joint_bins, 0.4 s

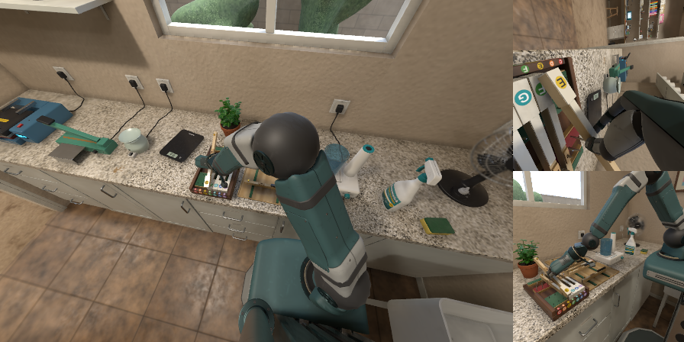R joints -53 33 113 -21 -55, 445 479 126, 67 6 -74, -7 100 2, 2, tips 15 34 124, 16 57 125, 7 45 64. Torso joints 698. Base. Head 10 56. Camera 10 186 757, 55 10 -83, 17 -98 0

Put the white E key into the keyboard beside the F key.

131 143 122 117 125 0 128 128 128 128 128 128 128 128 128 128 128 128 128 128 128
